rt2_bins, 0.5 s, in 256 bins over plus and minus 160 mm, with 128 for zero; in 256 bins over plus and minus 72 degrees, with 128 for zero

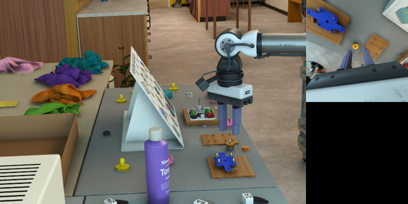R 621 192 59, 0 -1 -100, 46 -89 0, 32. Base. Camera 1100 1297 497, -23 -93 -29, -97 26 -4

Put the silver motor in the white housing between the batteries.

0 128 130 123 128 128 128 181 128 128 128
